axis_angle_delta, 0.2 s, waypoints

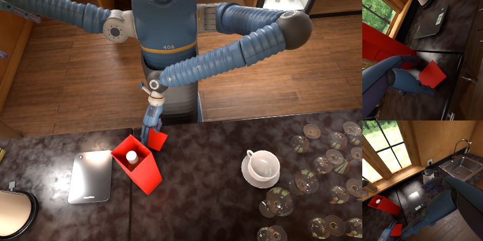R 490 -407 530, 42 61 -67, 63 -73 -26, 116, tips 15 -27 139, 23 111 142, 6 111 142, -11 111 137. L 565 -86 53, 3 12 -99, -87 50 3, 105, tips 16 -19 148, 25 -136 132, 6 -142 138, -9 -24 71. Camera 1055 21 956, -50 0 -87, 8 100 -4

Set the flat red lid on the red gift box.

right position: 0.0 0.0 0.0; rotation: -0.45 -0.76 0.46 0.1
left position: 0.0 -0.1 -1.7; rotation: -0.05 -0.92 -0.38 0.2; gripper: 10.4; thumb: 0.0 -0.2 0.0; index: 0.0 -0.1 -0.1; middle: 0.0 0.0 0.0; ring: 0.0 0.0 0.0
